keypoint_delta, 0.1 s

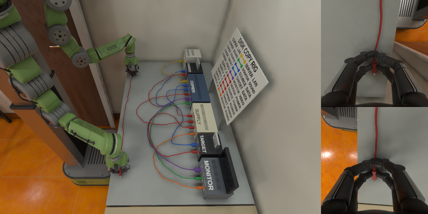R -174 862 322, -1 100 2, 99 0 15, 0, tips 18 -3 145, 18 6 146, -18 10 146, -18 -11 146. L -184 862 1019, 0 100 -2, -100 0 -2, 0, tips 19 3 146, 18 -6 147, -18 -10 146, -18 11 146. Base. Camera 1677, 2 77 63, 100 -2 0

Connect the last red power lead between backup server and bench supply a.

R501497501499501500499501500t500531477i500457463m500455465r500548463 L501497500t500467475i500548458m500546463r500454464 B500500500
